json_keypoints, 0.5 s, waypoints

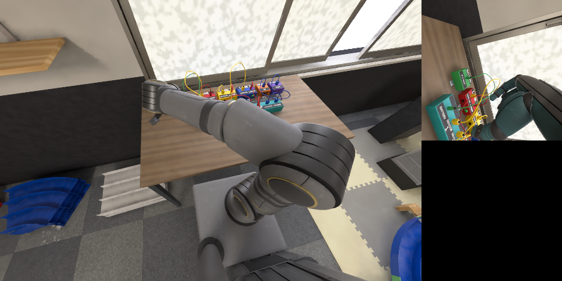R 427 156 248, 21 -47 -86, 97 21 12, 32, tips 13 8 104, 12 70 105, 5 36 62. Base. Camera 7 144 625, 52 -11 -85, -21 -98 0
{"arm": {"points": [402.0, 211.6, 350.9, 401.9, 150.1, 244.6, 452.8, 161.1, 251.1], "thumb": [12.6, 8.2, 104.5], "index": [12.5, 70.4, 105.2], "middle": [5.2, 36.2, 62.2]}, "base": [0.0, 0.0, 0.000]}

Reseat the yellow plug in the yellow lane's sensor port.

{"arm": {"points": [422.0, 198.7, 348.7, 425.0, 138.9, 242.7, 465.9, 147.1, 247.5], "thumb": [12.6, 17.2, 104.5], "index": [12.5, 61.9, 105.2], "middle": [5.4, 36.3, 61.9]}, "base": [0.1, -0.1, 0.000]}
